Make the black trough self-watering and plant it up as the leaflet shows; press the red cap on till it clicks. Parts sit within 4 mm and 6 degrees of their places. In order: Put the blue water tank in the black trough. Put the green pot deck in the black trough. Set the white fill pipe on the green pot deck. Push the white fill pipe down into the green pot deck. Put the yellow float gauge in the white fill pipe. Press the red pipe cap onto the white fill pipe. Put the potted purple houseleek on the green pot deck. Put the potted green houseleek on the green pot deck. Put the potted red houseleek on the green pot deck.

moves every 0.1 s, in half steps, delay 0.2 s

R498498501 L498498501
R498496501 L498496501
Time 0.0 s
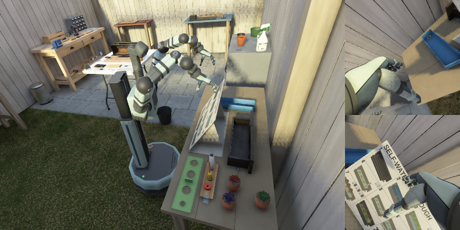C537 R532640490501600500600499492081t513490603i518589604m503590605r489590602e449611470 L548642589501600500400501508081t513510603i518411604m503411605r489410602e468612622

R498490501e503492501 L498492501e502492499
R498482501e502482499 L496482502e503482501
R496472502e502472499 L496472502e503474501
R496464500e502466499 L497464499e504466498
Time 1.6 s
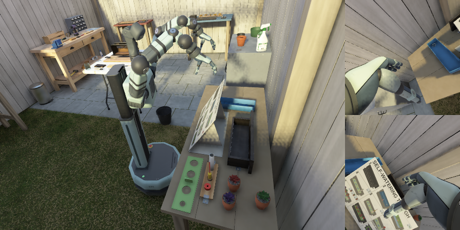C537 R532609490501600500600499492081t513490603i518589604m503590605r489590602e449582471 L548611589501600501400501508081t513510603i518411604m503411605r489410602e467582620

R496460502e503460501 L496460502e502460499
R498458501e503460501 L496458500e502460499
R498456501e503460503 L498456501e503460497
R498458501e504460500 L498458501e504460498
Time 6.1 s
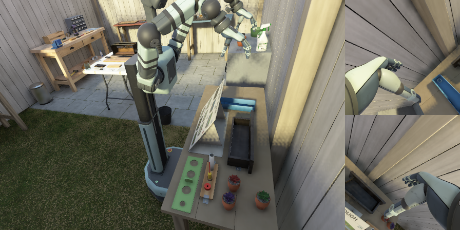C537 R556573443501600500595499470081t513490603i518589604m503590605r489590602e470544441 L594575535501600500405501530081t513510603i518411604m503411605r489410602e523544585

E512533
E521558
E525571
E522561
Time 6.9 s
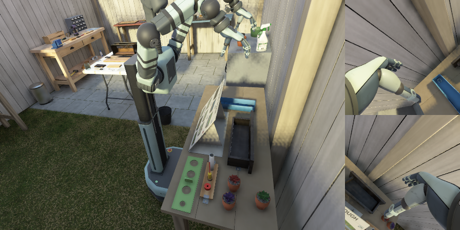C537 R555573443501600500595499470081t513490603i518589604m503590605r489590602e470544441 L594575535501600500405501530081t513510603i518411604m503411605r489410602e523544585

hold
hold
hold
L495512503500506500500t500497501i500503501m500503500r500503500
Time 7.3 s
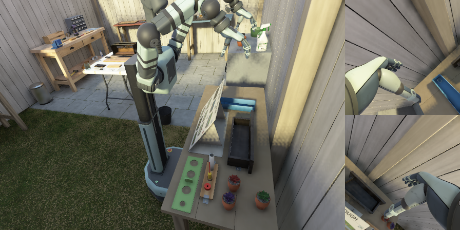C537 R556573443501600500595499470081t513490603i518589604m503590605r489590602e470544441 L594575535501600500405501530081t513510603i518411604m503411605r489410602e523544585

L495528503500512500500t500494501i500506501m500507500r500507500
L496548505500520500500t500491501i500509501m500509500r500509500
L496562505497526499500t500490500i500510500m500510500r500510500
L494574506497530499500t500489500i500510500m500511500r500510500
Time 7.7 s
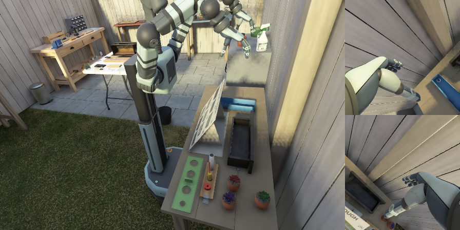C537 R555573443501600500595499470081t513490603i518589604m503590605r489590602e470544441 L593579535501600501407500536078t513506604i518416606m503415605r490415602e524546588

L491580505500534500500t500489500i500510500m500511500r500511500
L490582503500536500500t500489500i500510500m500511500r500511500
L490584503497534499500t500489500i500511500m500511500r500511500
L492582502497534499500t500489500i500511500m500511500r500511500
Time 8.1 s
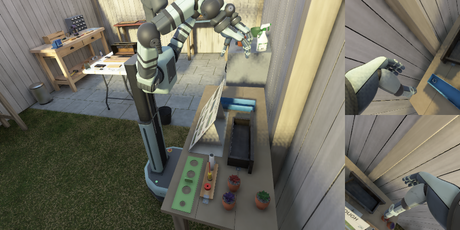C537 R556573443501600500595499470081t513490603i518589604m503590605r489590602e470544441 L593596536501600500418501558051t513493605i518429606m503429605r490428602e529553601

L493582504500536500500t500491500i500505500m500505500r500505500
L491584505500534500500t500497500i500505500m500505500r500505500e527550528
L491582505497534499500t500497500
L493582504497534499500t500493498i500507499m500503499r500503500
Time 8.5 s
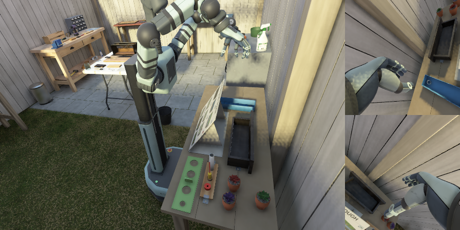C537 R556573443501600500595499470081t513490603i518589604m503590605r489590602e470544441 L592615537501600500437501577028t513481605i518440606m503440605r490439602e534563610

L493582504500534500500t500499500i500501500m500501500
L492584502500536500500t500501500
L492582502498534501500t500502500
L492580502497534499500t500501500
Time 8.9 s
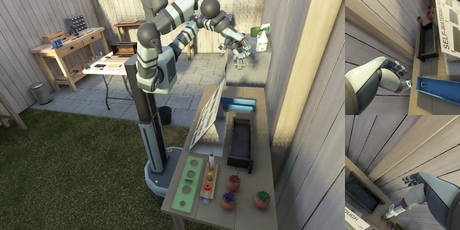C537 R556573443501600500595499470081t513490603i518589604m503590605r489590602e470544441 L591634537501600498459502591021t513477604i518444605m504443605r490442602e539573615

L493582504499534498500
L493582504499534498500
L492582502500536500500e530540479
L492582502500534500500
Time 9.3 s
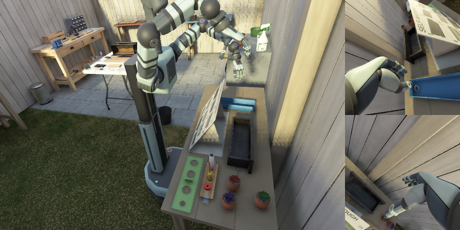C537 R556573443501600500595499470081t513490603i518589604m503590605r489590602e470544441 L590652538501600497484503599024t513479604i518443606m504443605r490443602e544581614

L492584502498534501500
L493584504498536501500
L493580504499534498500
L492574502499530498500
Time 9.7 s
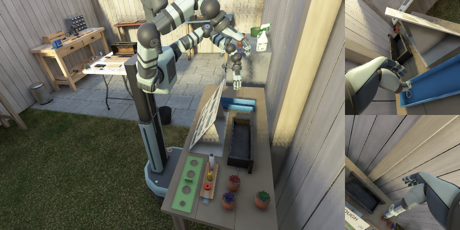C537 R556573443501600500595499470081t513490603i518589604m503590605r489590602e470544441 L588671538499600497511503599024t513479604i518443606m504443605r490443602e550589609

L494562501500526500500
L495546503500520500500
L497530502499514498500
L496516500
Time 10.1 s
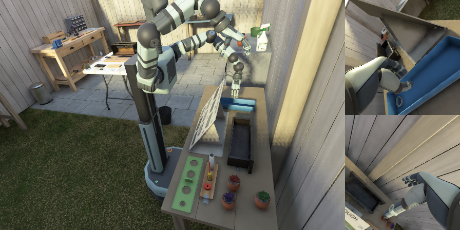C537 R556573443501600500595499470081t513490603i518589604m503590605r489590602e470544441 L588687539499600497533503594024t513479604i518443606m504443605r490443602e555597600

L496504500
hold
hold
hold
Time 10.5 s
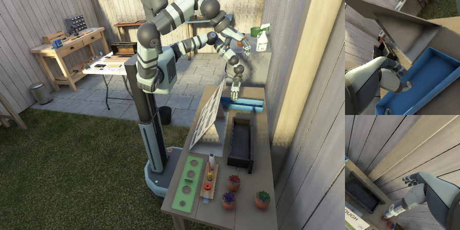C537 R556573443501600500595499470081t513490603i518589604m503590605r489590602e470544441 L587690539499600496538504593024t513479604i518443606m504443605r490443602e556599598

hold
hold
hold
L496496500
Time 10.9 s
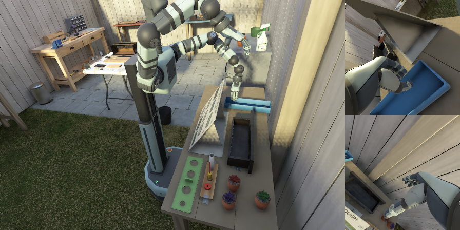C537 R556573443501600500595499470081t513490603i518589604m503590605r489590602e470544441 L587690539499600497537504593024t513479604i518443606m504443605r490443602e556599598

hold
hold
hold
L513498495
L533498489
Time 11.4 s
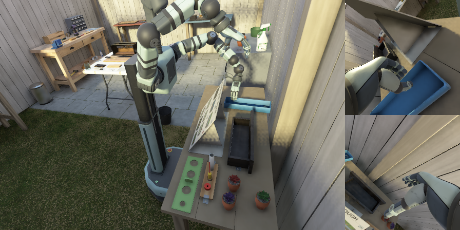C537 R556573443501600500595499470081t513490603i518589604m503590605r489590602e470544441 L587690539499600497537504593024t513479604i518443606m504443605r490443602e556599598

L555500483
L569500480501502502500
L571498476
L567498476
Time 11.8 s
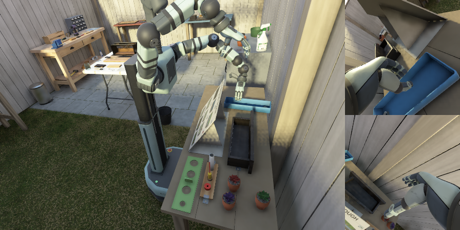C537 R556573443501600500595499470081t513490603i518589604m503590605r489590602e470544441 L599690536498600497538504592024t513479604i518443606m504443605r490443602e559604589

L553496484
L535496490
L516496496
hold
